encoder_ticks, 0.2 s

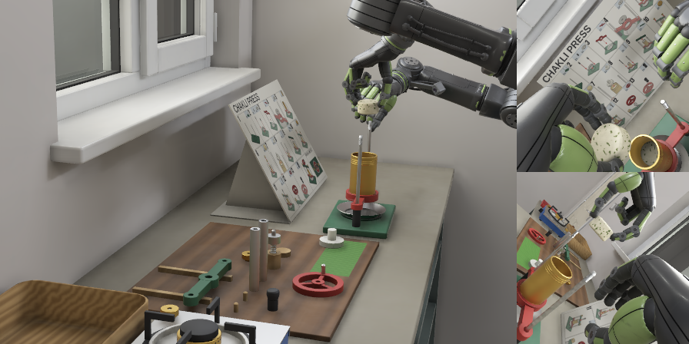R joints 52 27 -34 69 111 -78 -80, 549 -81 206, 11 58 -80, -15 81 57, 30, tips 15 25 124, 21 69 126, 4 69 125, -12 70 122, -28 72 109. L joints 111 28 -100 112 70 -81 89, 485 53 284, 1 1 -100, -100 -4 -1, 42, tips 15 -16 124, 23 -73 125, 6 -74 125, -10 -41 64, -21 -39 57. Torso joints 408. Base. Camera -394 1657 588, 57 -78 -25, -80 -60 2
2642,2352,1666,2832,3315,1158,1140,30,15,25,124,21,69,126,4,69,125,-12,70,122,-28,72,109,3312,2361,910,3317,2839,1122,3057,42,15,-16,124,23,-73,125,6,-74,125,-10,-41,64,-21,-39,57,408,0,0,2048

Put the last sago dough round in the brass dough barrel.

2642,2352,1666,2833,3316,1158,1141,30,15,25,124,21,69,126,4,70,125,-12,70,122,-28,72,109,3260,2347,865,3324,2764,1159,3106,38,15,-19,124,23,-72,125,6,-73,124,-10,-41,64,-21,-39,57,408,0,0,2048
